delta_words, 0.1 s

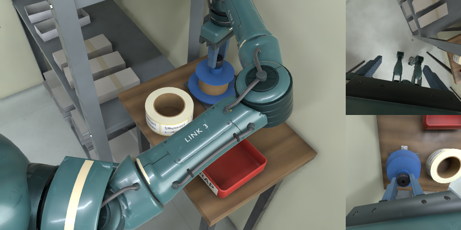R 122 593 659, 0 100 0, -66 0 -75, 33. L -428 444 598, 0 100 0, 99 0 -15, 110. Base. Camera 712, 1 78 62, 100 -1 0

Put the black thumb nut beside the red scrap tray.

R right 0 ccw 20 close 32 L right 0 B500500500
